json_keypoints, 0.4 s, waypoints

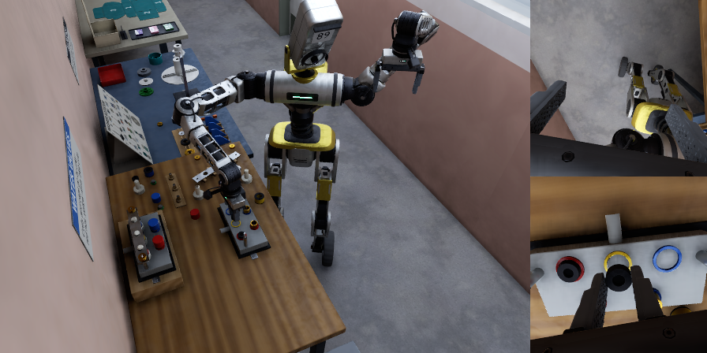R 485 -210 947, 0 0 -100, -80 -59 0, 27. L 274 296 1380, 0 0 -100, 0 -100 0, 110. Base. Camera 1439 64 2097, -71 -12 -70, -14 99 -3
{"right": {"points": [485.5, -209.8, 1067.3, 504.2, -196.2, 947.2, 466.3, -224.3, 947.4]}, "left": {"points": [273.7, 296.6, 1500.3, 273.7, 231.5, 1380.4, 273.7, 361.5, 1380.3]}, "base": [0.0, 0.0, 0.000]}

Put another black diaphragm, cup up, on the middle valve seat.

{"right": {"points": [484.8, -210.0, 1034.5, 502.7, -197.4, 914.4, 467.0, -223.3, 914.5]}, "left": {"points": [273.1, 296.5, 1499.5, 273.2, 231.4, 1379.5, 273.1, 361.4, 1379.4]}, "base": [0.0, 0.1, 0.000]}
